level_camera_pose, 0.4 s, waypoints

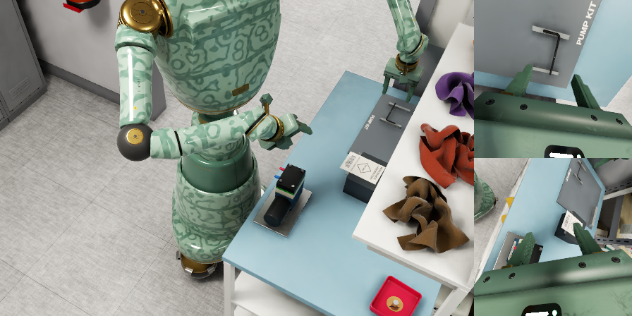R 176 1084 962, 58 70 40, 74 -67 10, 69. L 544 1205 1267, 2 100 -1, -86 2 51, 70. Base. Camera 1296, 1 77 63, 100 -1 0
R544771491558570540574433510069 L636801567502600499414502551070 B500500500

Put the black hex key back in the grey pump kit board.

done
